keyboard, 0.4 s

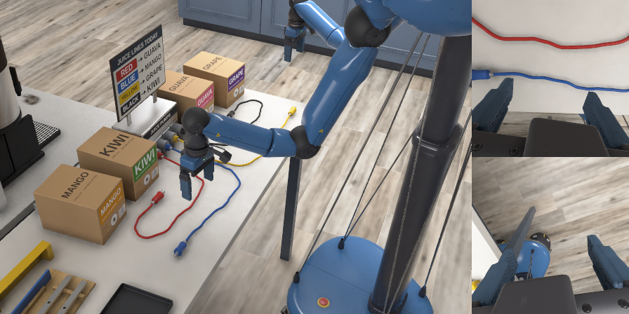R 257 1011 2014, 0 100 0, 55 0 83, 94. L -91 1012 1175, 0 100 0, 55 0 83, 94. Base. Camera 1133, 1 61 79, 100 -2 0

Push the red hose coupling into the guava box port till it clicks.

B 40 22 -4.9
